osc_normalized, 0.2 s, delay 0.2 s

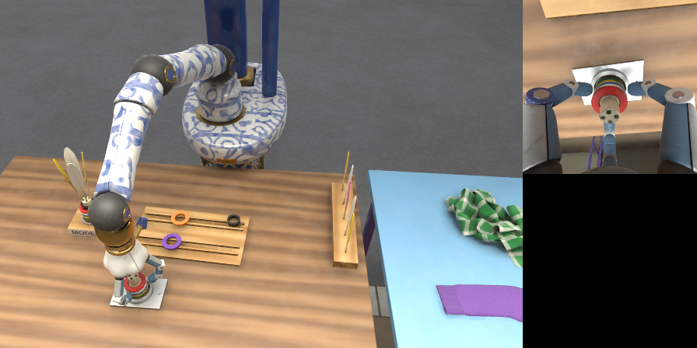R 664 -115 45, 0 -1 -100, 61 79 -1, 56, tips 0 -35 138, 31 18 138, -32 18 139. Base. Camera 1155 207 885, -72 -5 -69, -7 100 1

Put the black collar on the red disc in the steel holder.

[0.001, 0.000, 0.051, 0.000, 0.000, 0.000, 0.20, 0.000, 0.000, 0.000, 0.000, 0.000, 0.000, 0.000, 0.000, 0.000, 0.000, 0.000, 0.000]
